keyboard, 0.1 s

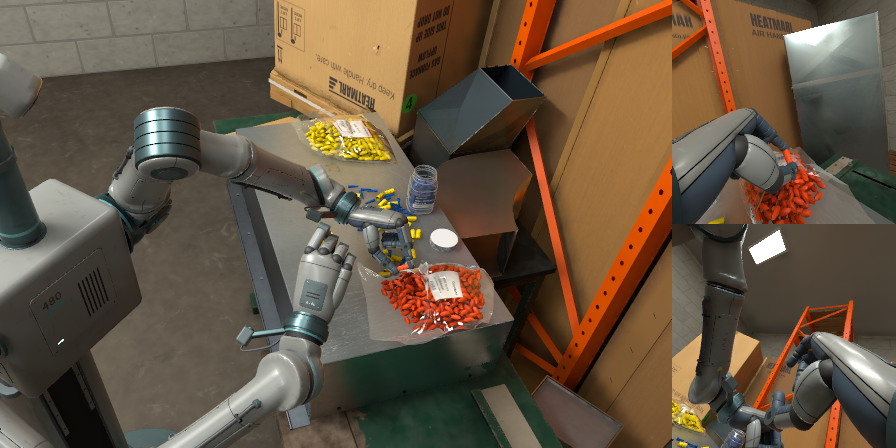R 18 645 655, 25 26 93, 11 -96 24, 20, tips 17 20 105, 17 75 106, 6 36 87, -8 31 78, -18 32 70. L 161 764 734, 42 69 -59, -85 52 1, 1, tips 15 -32 122, 16 -64 123, 7 -32 71, -8 -29 65, -17 -31 57. Camera 873, 3 67 74, 100 -5 0

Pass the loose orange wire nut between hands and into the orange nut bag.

L> a1 f3 i1 q1 l2 x1
